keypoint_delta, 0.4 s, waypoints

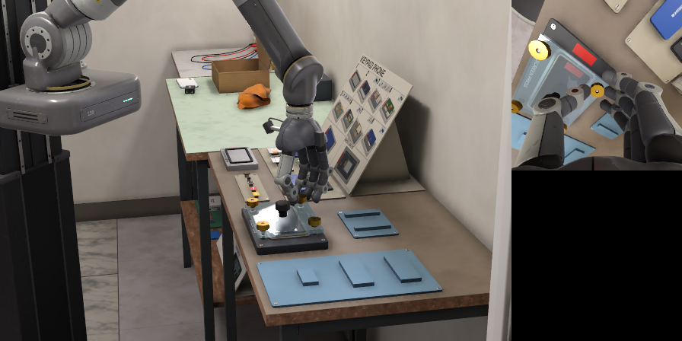R 85 661 1797, 0 100 0, 71 0 71, 23, tips 0 -23 176, 30 17 177, 0 23 179, -30 18 177. Camera 1523, -1 32 95, 100 2 0

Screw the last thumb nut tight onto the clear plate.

R500500500492499492508499508t500494500i500506500m500506500r500506500
